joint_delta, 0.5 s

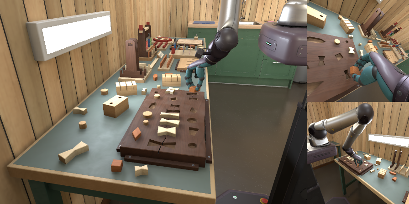R joints 60 76 38 137 26 -72 -37, 352 -111 87, 1 0 -100, 74 -67 0, 19, tips 15 30 124, 24 65 125, 6 62 125, -10 43 56, -22 42 51. Torso joints 888. Base. Camera 354 763 429, 18 -88 -43, -98 -19 -1

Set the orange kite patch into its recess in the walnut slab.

R481473451525344604404485t501509498i499495499m500498499r500500500l501499501 B500500500
